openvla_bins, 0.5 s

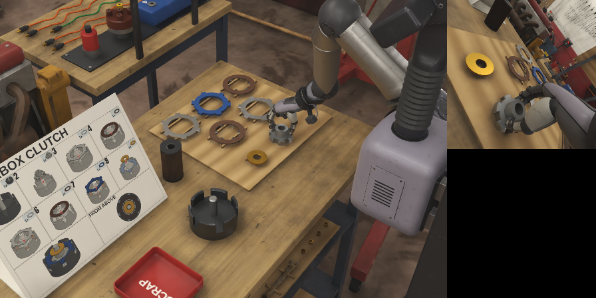R 163 -56 1636, -4 73 68, -90 -31 29, 32, tips 13 16 105, 20 61 105, 5 61 105, -9 34 56. Base. Camera 1938, 0 -74 -67

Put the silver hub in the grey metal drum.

128 128 128 128 128 128 42 130 149 121 126 118 125 128 118 124 128 128 125 128 128 128
